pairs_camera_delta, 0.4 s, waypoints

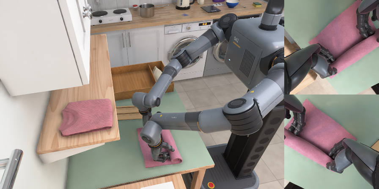R 95 180 1084, 82 37 44, -56 70 44, 25, tips 17 26 123, 25 67 125, 6 68 125, -13 41 67. L 129 281 962, 81 31 50, 55 -71 -45, 24, tips 17 -26 124, 25 -67 125, 6 -67 125, -13 -41 67. Base. Camera 1699, -5 -77 -64

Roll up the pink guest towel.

R: position x=-10 y=-3 z=-5 rotation rx=-1.1 ry=-4.3 rz=+5.2 grip=+7 thumb thumb_x=+0 thumb_y=-4 thumb_z=+0 index index_x=+0 index_y=+4 index_z=+0 middle middle_x=+0 middle_y=+3 middle_z=+0 ring ring_x=+0 ring_y=+0 ring_z=+0 | L: position x=-9 y=-3 z=-6 rotation rx=-1.1 ry=-4.0 rz=+4.8 grip=+6 thumb thumb_x=+0 thumb_y=+3 thumb_z=+0 index index_x=+0 index_y=-4 index_z=+0 middle middle_x=+0 middle_y=-4 middle_z=+0 ring ring_x=+0 ring_y=+0 ring_z=+0
